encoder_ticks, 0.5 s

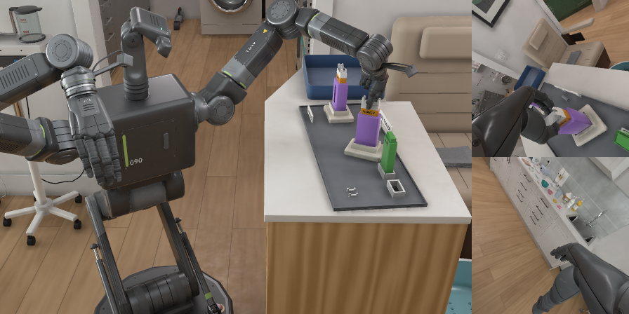R joints 148 44 -88 103 -79 98 -121, 430 -174 307, 0 0 -100, 100 0 0, 96, tips 15 -12 123, 21 106 124, 4 106 125, -13 107 122, -28 104 102. L joints 16 133 -20 89 101 -104 105, 261 634 177, -15 -9 -98, 57 -82 -1, 21, tips 15 -27 124, 23 -64 125, 6 -63 125, -10 -43 56, -22 -42 51. Torso joints 186. Base. Camera 1357 -330 862, -77 37 -52, 44 90 -3
3733,2554,1041,3221,1146,3160,677,96,15,-12,123,21,106,124,4,106,125,-13,107,122,-28,104,102,2225,3563,1819,3060,3194,868,3247,21,15,-27,124,23,-64,125,6,-63,125,-10,-43,56,-22,-42,51,186,0,0,2048

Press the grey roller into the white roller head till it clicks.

3732,2554,1041,3221,1146,3160,677,96,15,-12,123,21,106,124,4,106,125,-13,107,122,-28,104,102,2229,3589,1840,3013,3197,839,3194,68,15,-3,124,23,-90,125,6,-90,125,-10,-40,62,-21,-40,56,186,0,0,2048
